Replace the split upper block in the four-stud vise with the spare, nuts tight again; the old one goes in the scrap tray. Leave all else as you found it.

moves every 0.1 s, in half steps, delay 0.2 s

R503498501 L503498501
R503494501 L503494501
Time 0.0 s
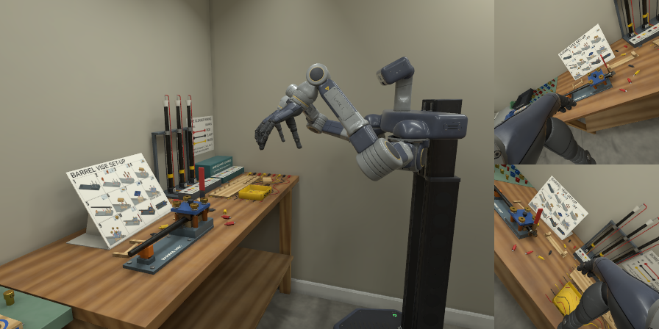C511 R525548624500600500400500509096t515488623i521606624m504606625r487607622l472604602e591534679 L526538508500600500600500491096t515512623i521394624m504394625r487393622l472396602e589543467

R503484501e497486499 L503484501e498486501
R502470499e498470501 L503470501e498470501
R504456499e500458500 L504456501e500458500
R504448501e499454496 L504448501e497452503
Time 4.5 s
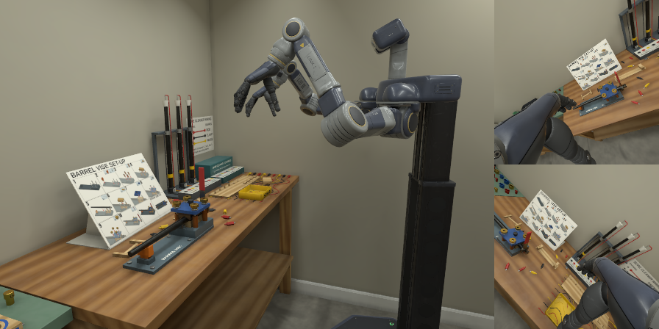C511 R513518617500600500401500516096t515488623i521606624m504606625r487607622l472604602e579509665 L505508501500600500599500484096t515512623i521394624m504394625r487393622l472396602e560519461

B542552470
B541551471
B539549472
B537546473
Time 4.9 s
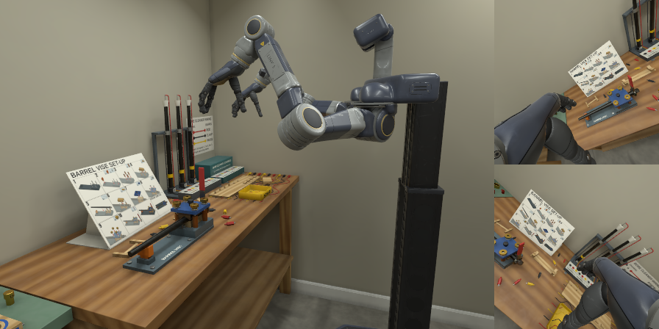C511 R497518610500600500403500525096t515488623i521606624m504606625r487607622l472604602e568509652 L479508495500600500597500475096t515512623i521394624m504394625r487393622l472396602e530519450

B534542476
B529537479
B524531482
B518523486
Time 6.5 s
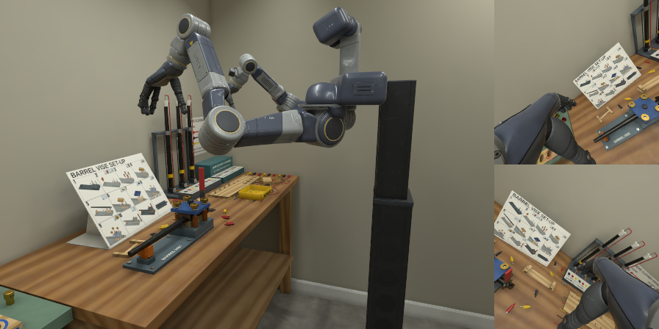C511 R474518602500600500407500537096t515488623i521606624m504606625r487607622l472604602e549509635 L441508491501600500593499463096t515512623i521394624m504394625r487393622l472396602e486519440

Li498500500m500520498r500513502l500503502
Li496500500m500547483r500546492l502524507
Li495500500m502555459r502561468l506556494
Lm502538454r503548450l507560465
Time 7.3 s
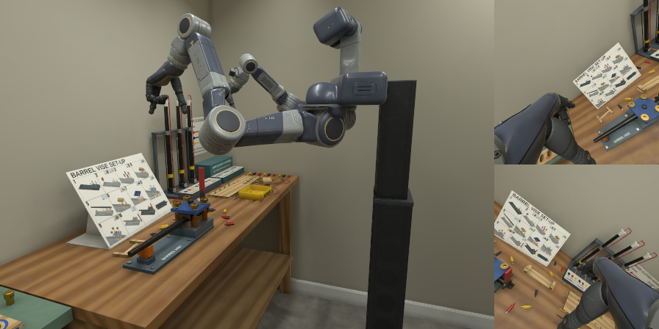C511 R474518602500600500407500537096t515488623i521606624m504606625r487607622l472604602e549509635 L441508491500600500593500463072t515512623i516396624m506456578r490460575l479462574e486519440

R515516500 L504518511502502499500t500490501i500510501e504506492
R533538498 L508542525505504496500t500487501i500513501e510518480
R550562499 L511562534511506495500t500486499i500515494
R563578499e553540534 L512578544513510494500t500488493i500514487e518536471
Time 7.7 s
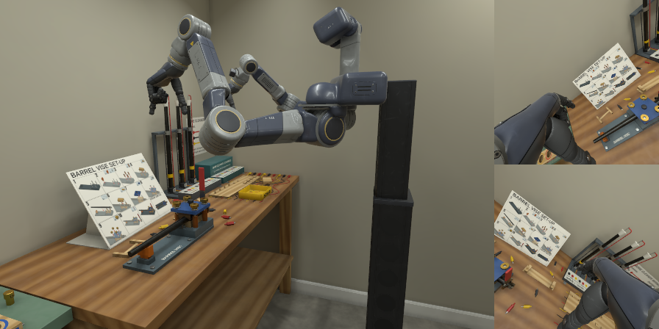C511 R474518602500600500407500537096t515488623i521606624m504606625r487607622l472604602e550510636 L441509491500600500593500463070t515511623i515397624m506457575r490460566l478461560e486519439

R566586498e566536536 L512588551513510494500t500487486i500513484e519540475
R570586497e563546526 L514586550515510493500t500489485i500506491e510560497
R568586496500500500500e557558520 L512586551515510493500t500496491i501503495e505574511
R564584497e555560514 L509588550515510493500t500499498i500499500e509574514
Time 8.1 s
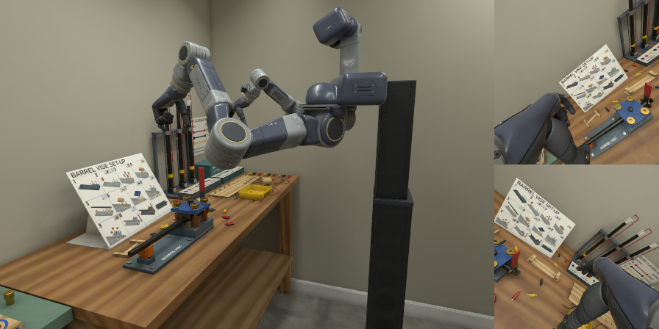C511 R487536602500600500407500537096t515488623i521606624m504606625r487607622l472604602e561519642 L444527501506599508590498457037t515490617i516420613m506457574r490460566l479461560e490528434

R554570498e549548508 L510588551515510493500t500493499i501506498m500500498r500500499l500500499
R542552499 L512588551513510494500t501497498i500501499m500499500r500499500l500499500
R527530498 L513588548513510494500t501493498i501506498m500500499r500500499l500500499e518580532
R512510498 L511588549513510494500t500502498i499498500m500500501r500500501l500500501e523578533
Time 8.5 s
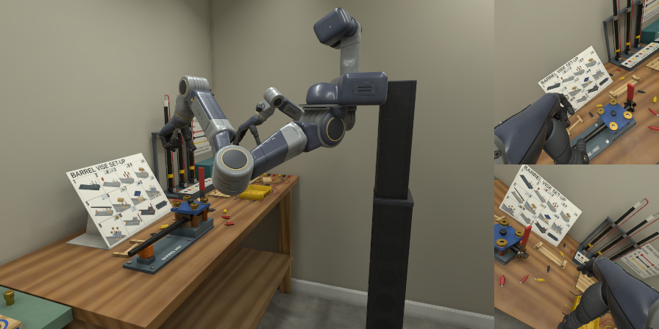C511 R500554601500600500407500537096t515488623i521606624m504606625r487607622l472604602e574531646 L446546513513598518586498450029t516484609i516423609m506457574r490460566l479461559e492544436

L509588550513510494500t500502499i500498500e525568528
L511588547513508494500e529560525
L511584543513508494500i500499500e530554522
L509580535511508495500e529548520
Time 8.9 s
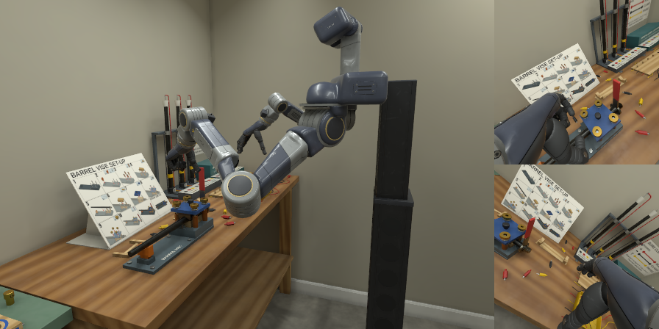C511 R504558600500600500407500537096t515488623i521606624m504606625r487607622l472604602e577534646 L449566525520595526582499443026t516481606i516425607m506456574r490460566l478461560e497560442

L507572521e528538514
L504560507e526530509
L503544501e520522504
L502530499e513514502
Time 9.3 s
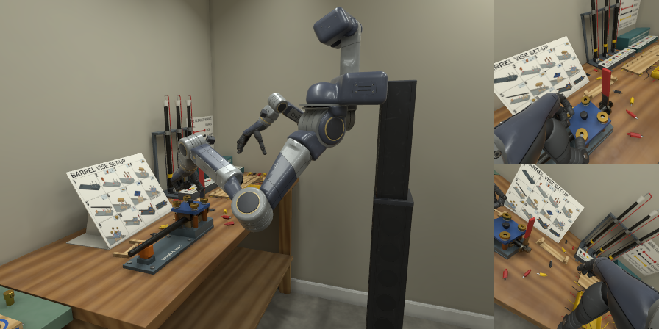C511 R504558600500600500407500537096t515488623i521606624m504606625r487607622l472604602e577534646 L450582532525592532579499439028t516482606i516424607m506456574r490460566l478461560e504571446

L501516497
L501506497
L502500499502500499500
hold
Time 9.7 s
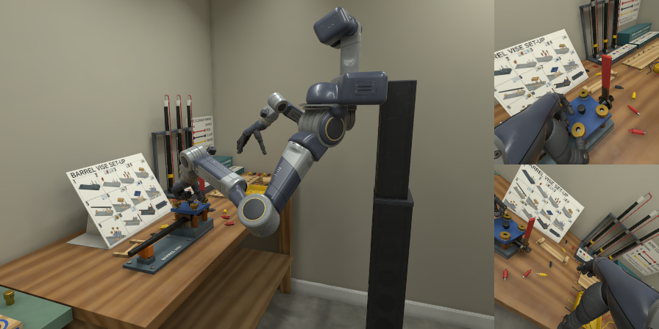C511 R504557600500600500407500537096t515488623i521606624m504606625r487607622l472604602e577534646 L451591533525592532579500439028t516482606i516424607m506456574r490460566l478461560e507574447

hold
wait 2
R503498497 L503496497
hold
hold
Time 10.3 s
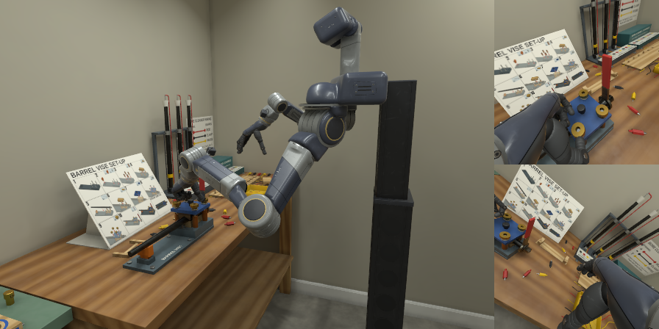C511 R503557600500600500407500537096t515488623i521606624m504606625r487607622l472604602e577534646 L451591533525591532579500439028t516482606i516424607m506456574r490460566l478461560e507574447

hold
L502516499
L502532499
L502532499
L501524497
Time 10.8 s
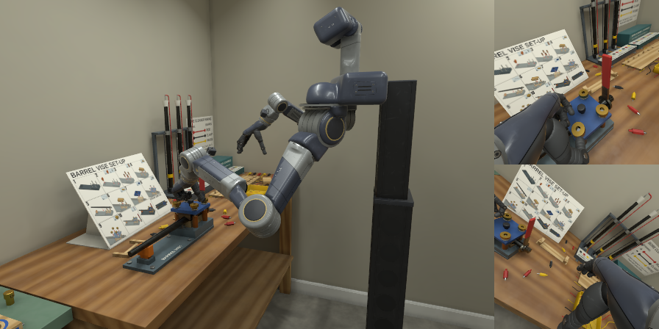C511 R504557600500600500407500537096t515488623i521606624m504606625r487607622l472604602e577534646 L451592533525591532579500439028t516482606i516424607m506456574r490460566l478461560e508575447

L501512497
hold
hold
Lt500496500i500504500
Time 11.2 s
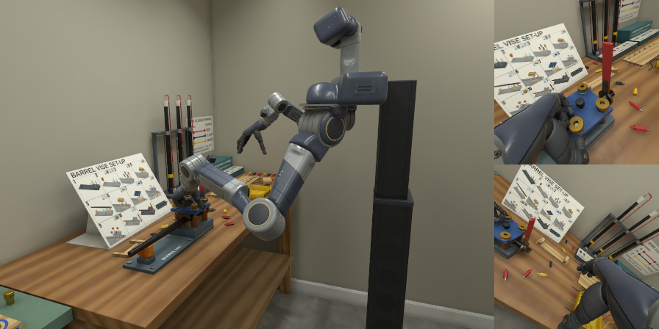C511 R504557600500600500407500537096t515488623i521606624m504606625r487607622l472604602e577534646 L451598533525591532579500439028t516482606i516424607m506456574r490460566l478461560e510577447

Lt500495500i500505500
hold
Li501505500
Lt501499500i501505500
Lt501499500i501505500
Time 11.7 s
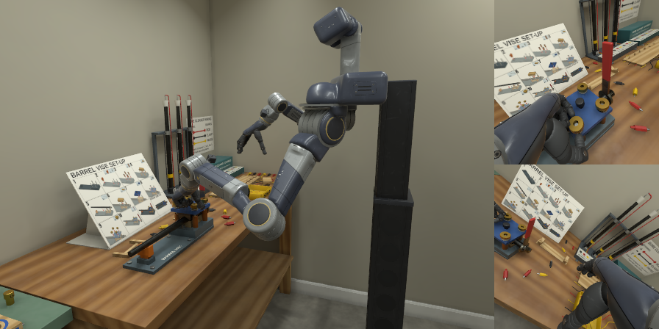C511 R504557600500600500407500537096t515488623i521606624m504606625r487607622l472604602e577534646 L451598533525591532579500439022t516479606i517428607m506456574r490460566l478461560e510577447

Lt500501500i500501500
Lt500495498i501506497m500500499r500500498l501500498
Lt501486495i502514493m500500497r500500497l501500497
Lt502477491i504521488r500500497
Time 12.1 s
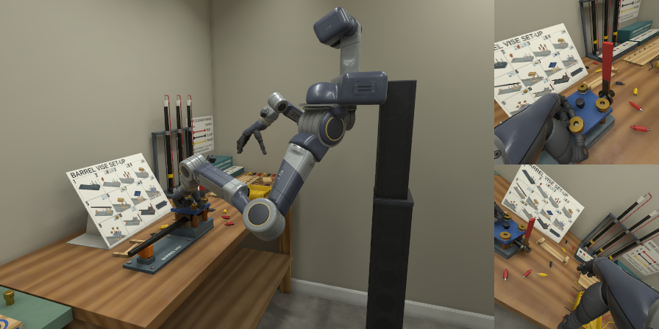C511 R504557600500600500407500537096t515488623i521606624m504606625r487607622l472604602e577534646 L451598533525591532579500439018t517477606i517432608m506456574r490460566l478461560e510577447

Lt503478491i505522487m500500497r500500497l501500497
Lt503476490i505525486m500500497r500500497
L504500499500496500500t503476489i505525485m500500497r500500497l501500498
L504500499500480500500m500500497r500500497l500500498
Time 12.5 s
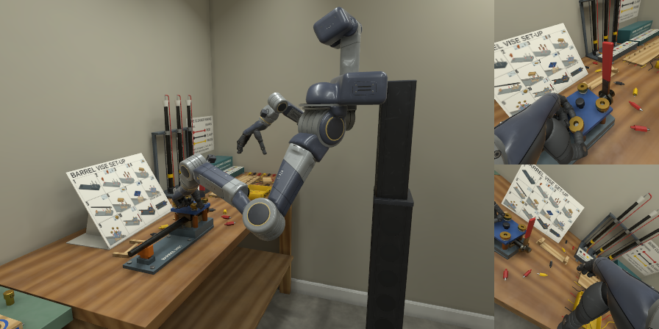C511 R504557600500600500407500537096t515488623i521606624m504606625r487607622l472604602e577534646 L451597533525591532579500439014t517473606i517432607m506456571r490460562l479461556e510577447

L504502499500462500500t503476488m500500497l500500498
L504502499500452500500i505526483m500500497r500499497l500500498
L503502497500450500500e528524514
L503502497500450500500t507477489m500500497l500499498
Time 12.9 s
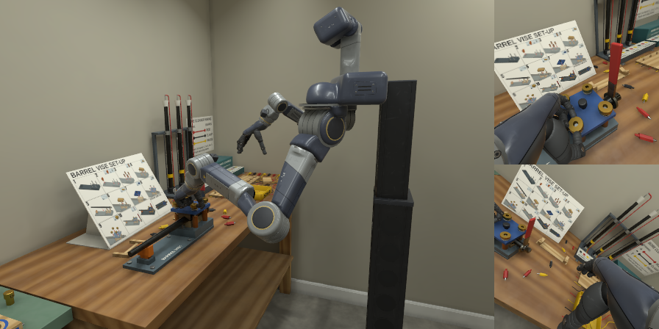C511 R504557600500600500407500537096t515488623i521606624m504606625r487607622l472604602e577534646 L451597533521591535587500450014t514473606i518432609m506456567r490460559l479461554e513579448

L501502497500448500500
L503502497500448500500m500499498r499499499l500499499
L503502497501452502500
L502502499501470502500
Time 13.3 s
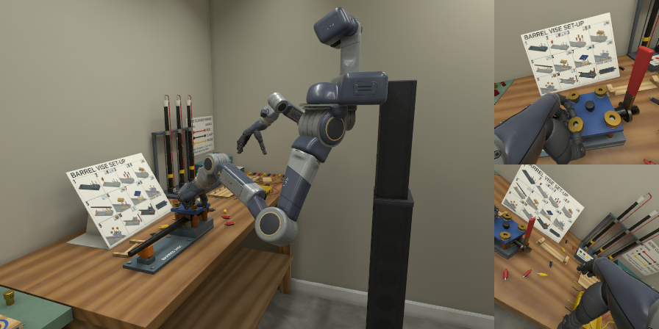C511 R504557600500600500407500537096t515488623i521606624m504606625r487607622l472604602e577534646 L450597533505591541599500489014t514473606i518433609m506456563r490459557l479460552e518584452

Lt504476488r500498499l500499499
hold
hold
R502500499 L503500501t501487495i502514493
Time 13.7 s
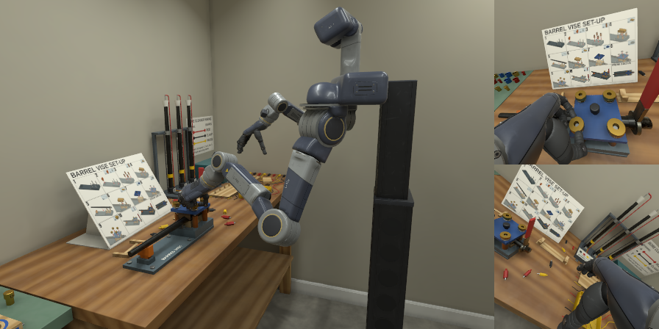C511 R504557600500600500407500537096t515488623i521606624m504606625r487607622l472604602e577534646 L450597533497591541600500507014t517473606i518433609m506455563r490458557l478459551e521587456

L503498501t499500500i500500501r500501500l500501501
Lt499502500i500499500
L501492502500502500500t499503500i500497500
L494472502500514500500t499504501i500496500e467478487
